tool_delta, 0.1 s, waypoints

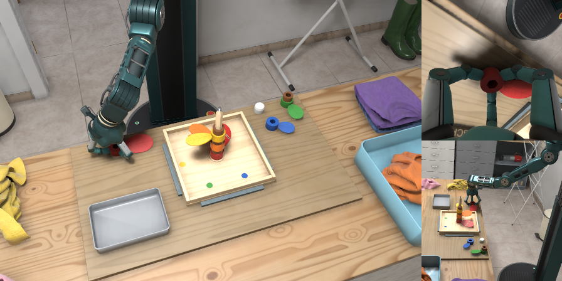R -257 945 705, 4 99 13, 94 -8 33, 33, tips 0 -25 136, 21 12 136, -21 12 136. Camera 966, 2 78 62, 100 -3 0

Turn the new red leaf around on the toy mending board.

R500500500500500500505t500498500i503501501m497501500
